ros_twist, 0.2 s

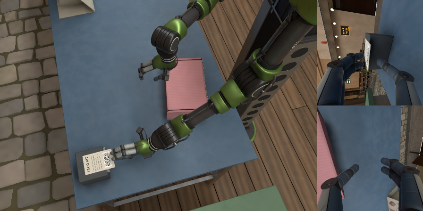R 436 29 166, 53 -7 -84, 84 -10 54, 50, tips 0 -34 146, 12 33 146, -12 33 146. L 626 300 75, 98 5 -17, -17 -1 -98, 30, tips 0 24 146, 12 -23 147, -12 -23 147. Base. Camera 529 595 1105, -10 -42 -90, -97 22 0

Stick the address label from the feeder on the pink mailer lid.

right_twist: {linear: {x: -0.002, y: 0.000, z: 0.001}, angular: {x: 0.00, y: 0.00, z: 0.00}}
right_gripper: {position: 0.050}
right_thumb: {thumb_x: 0.000, thumb_y: 0.000, thumb_z: 0.000}
right_index: {index_x: 0.000, index_y: 0.000, index_z: 0.000}
right_middle: {middle_x: 0.000, middle_y: 0.000, middle_z: 0.000}
left_twist: {linear: {x: 0.040, y: 0.000, z: 0.002}, angular: {x: 0.00, y: 0.00, z: 0.00}}
left_gripper: {position: 0.030}
left_thumb: {thumb_x: 0.000, thumb_y: 0.000, thumb_z: 0.000}
left_index: {index_x: 0.000, index_y: 0.000, index_z: 0.000}
left_middle: {middle_x: 0.000, middle_y: 0.000, middle_z: 0.000}
cmd_vel: {linear: {x: 0.000, y: 0.000}, angular: {z: 0.00}}
